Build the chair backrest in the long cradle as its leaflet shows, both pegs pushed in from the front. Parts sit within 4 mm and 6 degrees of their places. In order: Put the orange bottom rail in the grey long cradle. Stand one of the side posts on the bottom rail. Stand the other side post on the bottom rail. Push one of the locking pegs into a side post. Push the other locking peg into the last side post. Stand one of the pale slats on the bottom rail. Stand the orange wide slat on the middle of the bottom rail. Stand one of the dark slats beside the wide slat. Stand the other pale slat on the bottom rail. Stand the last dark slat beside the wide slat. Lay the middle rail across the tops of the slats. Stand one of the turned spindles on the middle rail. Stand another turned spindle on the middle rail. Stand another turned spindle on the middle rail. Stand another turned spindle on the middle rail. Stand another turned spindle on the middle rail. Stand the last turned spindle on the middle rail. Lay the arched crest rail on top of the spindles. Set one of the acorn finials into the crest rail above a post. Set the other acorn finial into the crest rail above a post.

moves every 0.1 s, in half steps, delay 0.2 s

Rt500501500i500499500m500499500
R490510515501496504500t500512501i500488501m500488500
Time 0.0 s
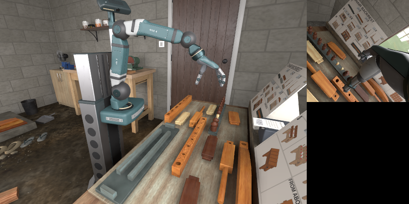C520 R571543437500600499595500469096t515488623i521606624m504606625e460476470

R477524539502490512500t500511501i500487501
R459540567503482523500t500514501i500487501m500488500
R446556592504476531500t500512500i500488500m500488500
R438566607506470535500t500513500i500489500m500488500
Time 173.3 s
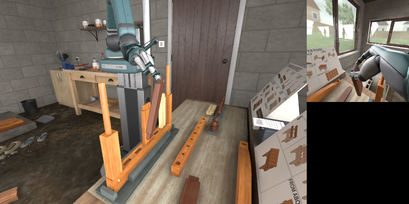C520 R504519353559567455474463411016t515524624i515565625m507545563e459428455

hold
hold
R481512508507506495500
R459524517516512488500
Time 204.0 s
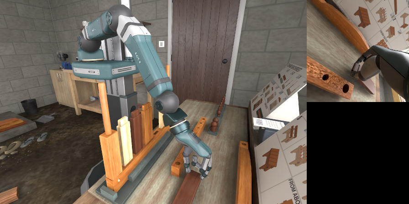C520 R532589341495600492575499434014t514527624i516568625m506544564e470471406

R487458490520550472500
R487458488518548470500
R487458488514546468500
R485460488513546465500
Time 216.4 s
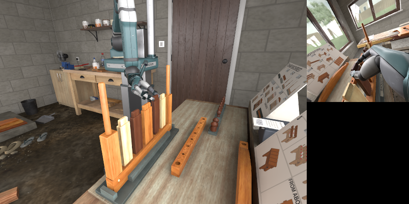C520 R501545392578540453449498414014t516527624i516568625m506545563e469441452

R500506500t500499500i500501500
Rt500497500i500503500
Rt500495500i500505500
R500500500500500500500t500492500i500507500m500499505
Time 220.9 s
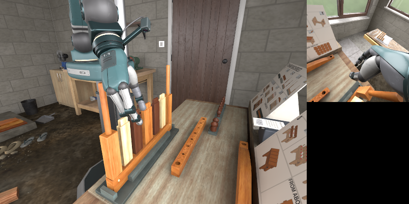C520 R491531322539591514490519402021t516522624i516572625m506544575e436430409

B519500521
R500500498 B534501539
B547502554
R500502498 B556503562
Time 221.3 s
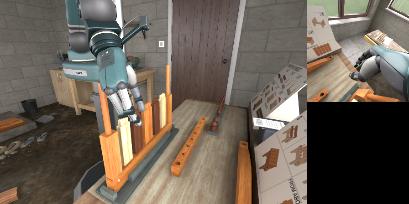C520 R495531320538591515495519402021t516522624i516572625m506544575e435430403

B558503564
B555503561
B547502552
B535502538
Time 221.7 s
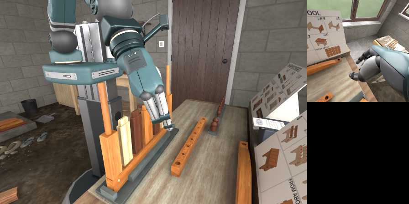C520 R510531317535591523513519403021t516522624i516572625m506544575e436430388

B520501521
R499498504
R498498502
hold
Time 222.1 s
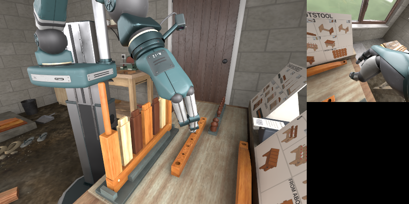C520 R516531316533591525521519404021t516522624i516572625m506544575e437430381

hold
hold
hold
hold
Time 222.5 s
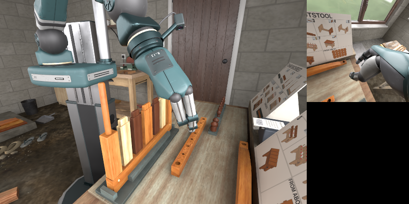C520 R516531316533591525520519404021t516522624i516572625m506544575e437430381

R525518511494488501500
R553538523488474502500
R584560535481460506500
R603572544475452505500
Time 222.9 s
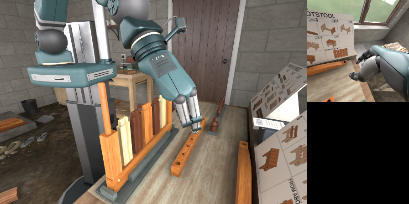C520 R521535318530592524529515405021t516522624i516572625m506544575e440433381

R613580549473450505500
R614582553471450504500
R614582553469450502500
R614580553469452502500
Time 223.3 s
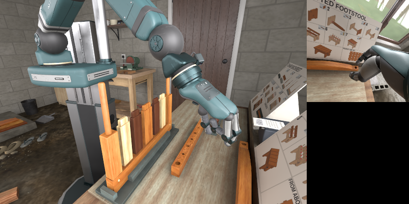C520 R543552327518597515560501420021t516522624i516572625m506544575e454449381

R604578550471456502500
R591576544474462501500
R563566530482474500500
R532552516490488499500
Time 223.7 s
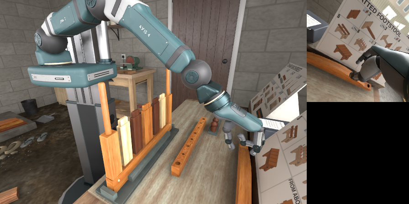C520 R564568336513599500583489445021t516522624i516572625m506544575e466472385

R513528508496496497500
hold
hold
hold
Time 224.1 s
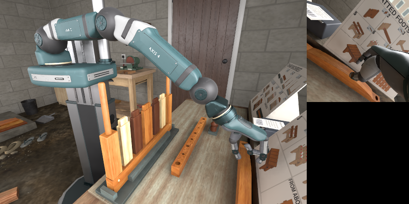C520 R569575338514599497586486450021t516522624i516572625m506544575e468481386

R498524500
R496548499
R496556501
R498546500
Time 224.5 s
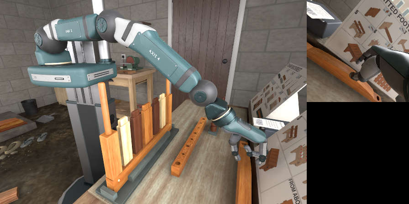C520 R568580339514599497586486450021t516522624i516572625m506544575e468485385

R500528500
hold
hold
Rt499504500i499497500
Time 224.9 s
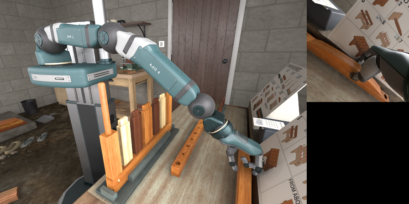C520 R568587339514599497586486450021t516522624i516572625m506544575e468491385

hold
Rt500504500i500496500
Rt500503500i500496500
Rt500503500i500496500
Rt500499500i500501500
Rt501504499i501495499m500500499
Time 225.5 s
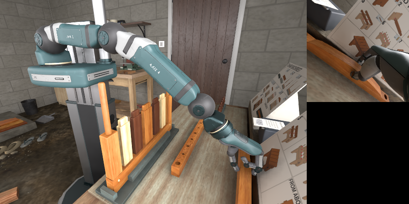C520 R568587338514599497586486450014t515527624i516567625m507544574e468491385

Rt501510497i502490497m500500497
Rt501515496i502485496
Rm500500497
Rm500500497
Rm500500497
Rm500500497
R496500501m500500497
R487498508
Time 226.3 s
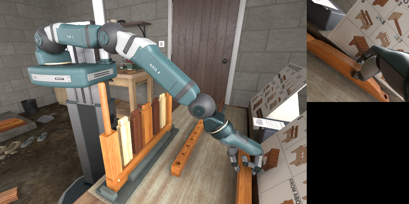C520 R568587338514599497586486450013t515527624i516566625m507544569e468491385

R476498515m500500497
R469500518
R469500518500500500500m500500497
R471500518
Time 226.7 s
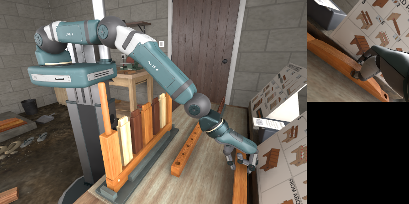C520 R564587341515599497586486450013t515528624i516566625m507544566e468485386

R474500517t501510498i501490498
R483500510t500503499i500496499m500500501
Rt500499500i500501500
Rt500496500i500503500
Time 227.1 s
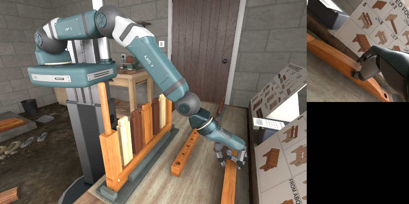C520 R559587344515599497586485450013t515528624i515567625m507544564e468478386

Rt500496500i500504500
hold
hold
hold
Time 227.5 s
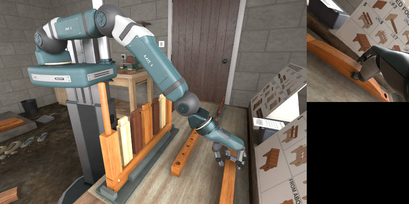C520 R559587344514599497586486450019t514524624i515571625m507544565e468479386

Rt500498500m500500503
Ri500501500m500500506
Rm500500506
Rt501498500m500500506
Rt501499501
R500494500
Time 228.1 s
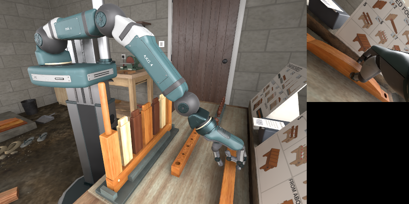C520 R559587344514599497586486450022t514522624i515572625m507544571e468479386

R496468501i500501500
R494438501
R492428501
R494438501m499500501
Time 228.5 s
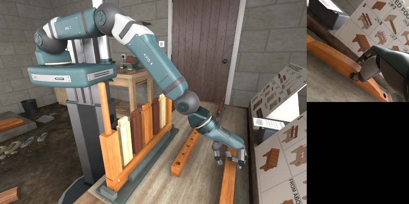C520 R559582344515599497586486450023t515521625i515573625m507544573e467472386

R496464501
hold
hold
R500500500
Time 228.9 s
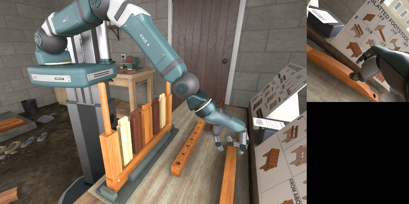C520 R558572344515599497586486450023t515521625i515574625m506544574e465465387

hold
Rt500496500i500505501m500500504
Rt500486501i501515502m500501519
Rt500476501i501524501m498522542
Rt500475500i504523499m498555546
Rt500479497i505518497m499554531
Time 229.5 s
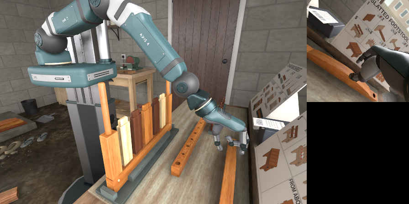C520 R558572344514599497586486450035t515513625i516583627m506543586e465465387

Rm500539510
Rm500520500
hold
R499500504t500506501i501495501m500493499
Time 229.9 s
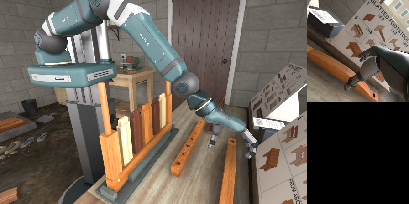C520 R558572344514599497586486450096t515489623i520605624m504598626e465465387

R492502527506500503500t500511501i500488501
R485504556511500506500t500515501i500486501m500488500
R474508589517500510500t500513500i500488500m500488500
R469512613521500513500t500512500i500489500m500488500
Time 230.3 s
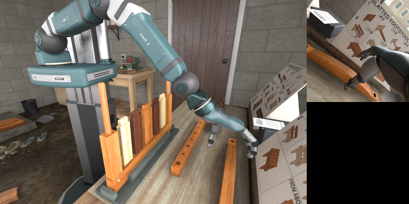C520 R557573348513599499586488450085t515496624i521597626m504595625e465463389

R466512625520500517500t500513500i500489500m500488500
R465514627520500517500t500513500i500489500m500488500
R468516619518500516500t500511500i500489500m500490500
R472520603516500516500t500501500i500498500m500499500
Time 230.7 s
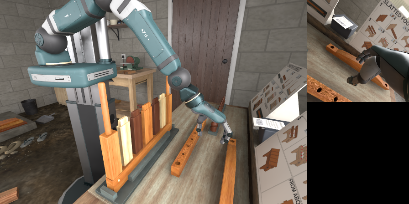C520 R549575372503599513586504449056t515511624i521583626m504582625e466455398

R482528572511500511500t500506499i500495499m500498499
R493532541505500507500t500503500i500497500m500498500
R498524518i500495500m500497500
Ri500498500
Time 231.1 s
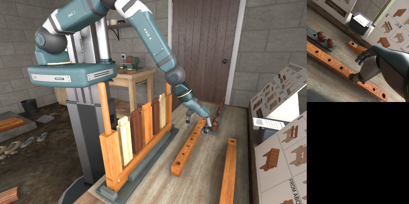C520 R544580391494597522585516450042t515519624i521575625m504576625e468456404

Rt500505499i500497499m500499500
Rt500499500i500501500
R500504500t500499500
R498524500
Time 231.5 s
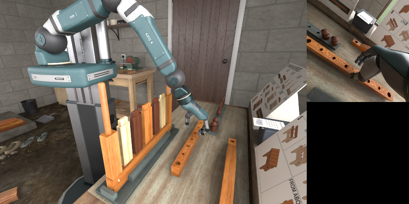C520 R544582392493597523585517450035t515523624i521571625m504573625e469457405

R498544500
R498552500
R500546500
R500528500
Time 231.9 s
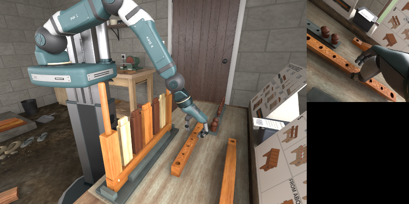C520 R544588392493597523585517450037t515521624i521573625m504573625e471462404

hold
hold
Rt500505500i500495500m500496500
hold
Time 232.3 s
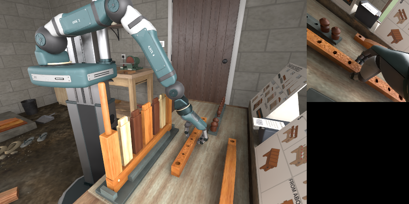C520 R544593392493597523585517450037t515521624i521573625m504573625e472466404

Ri500495500m500496500
Rt500504500i500495500m500496500
Rt500499500i500495500m500496500
Ri500499500m500501500
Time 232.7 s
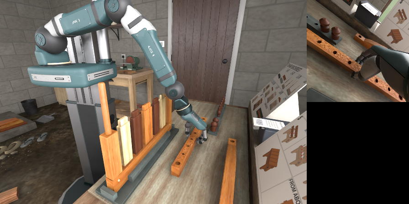C520 R544593392494597523585517450028t515525624i521567626m504568625e472465404

Rt500507499i500496499m500499500
Rt501516497i500493498m500497499
Rt502520494i500489496m500495498
Rt502518495
Rt502518495i499487496m500493498
hold
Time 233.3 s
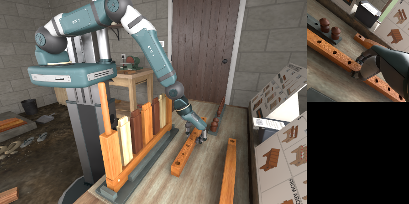C520 R544593392494597523585517450025t515527624i521566625m504567625e472465404

hold
R500468500
R498432500
R490396503500498502500
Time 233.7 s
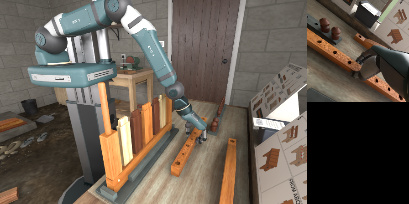C520 R544591392493597523585517450025t515527624i520566625m504567625e471464404

R479376507501498506500
R470364510503500510500
R464360511502500512500
R462356513502498512500
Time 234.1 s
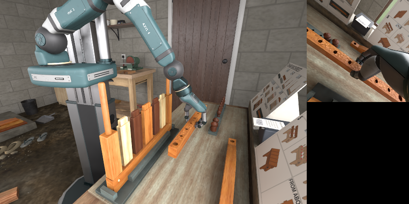C520 R540567393490597523585521451025t515527624i520566625m504567625e463444406

R462356513502498512500
R462358513504498515500
R462360513504498515500
R464366513502498512500
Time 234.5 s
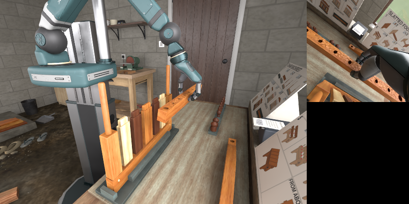C520 R531538396482595525583528452025t515527624i520566625m504567625e448425411

R466378512503500510500
R475406509503500510500
R483434506t501518495
R494466503
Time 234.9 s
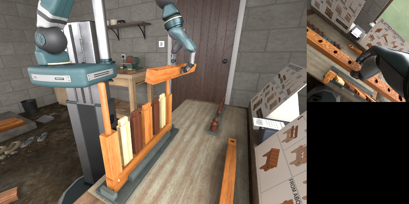C520 R524513398475593526581535453025t516527624i520566625m504567625e435416414

R498488502
hold
R500498500500500502500
hold
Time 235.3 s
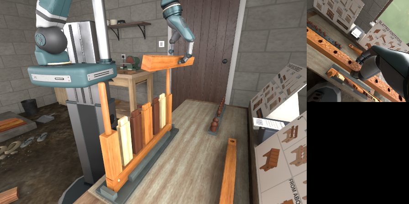C520 R523509398473593527581537453025t515527624i520566625m504567625e433415414

hold
R483486508497498492500
R467474518494496483500
R452464526493494475500
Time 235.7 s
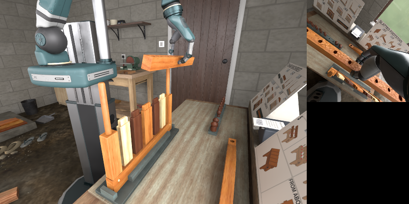C520 R522508399475593526581535454025t515527624i520566625m504567625e431414415

R448462529493494473500
R456468525495496477500
R469476518496498485500
R485488510499498494500
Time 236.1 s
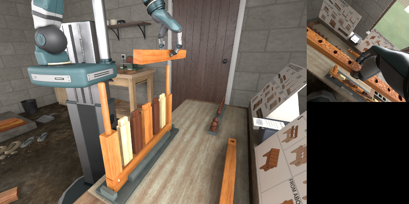C520 R513501404491597521588517455025t515527624i520566625m504567625e413406420

hold
R500498500500500500500
hold
Rt500518495 B500500499
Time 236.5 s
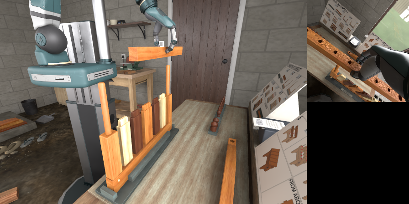C520 R511500405494598520589514456025t515527624i520566625m504567625e410406421

B500500492
B500500478
B500500461
R498498498 B500500448
